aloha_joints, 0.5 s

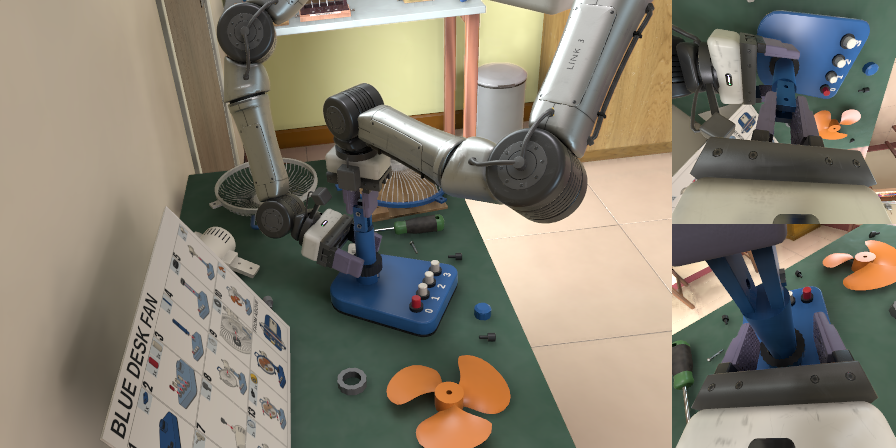R joints 59 13 -143 65 -154 -55 19, 324 -27 90, -43 86 -26, 89 45 0, 67. L joints 41 15 -85 106 -136 93 -66, 322 -28 193, -2 -2 -100, -46 89 -1, 21. Torso joints 568. Base. Camera 898 770 812, -45 -70 -55, -80 59 -9
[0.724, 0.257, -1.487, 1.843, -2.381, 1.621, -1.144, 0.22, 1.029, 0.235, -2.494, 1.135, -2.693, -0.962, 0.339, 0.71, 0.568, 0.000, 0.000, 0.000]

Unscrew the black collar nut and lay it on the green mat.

[0.726, 0.258, -1.496, 1.838, -2.398, 1.624, -1.144, 0.00, 0.580, 0.573, -1.824, 1.482, -2.167, -0.463, -0.320, 0.71, 0.567, 0.000, 0.000, 0.000]
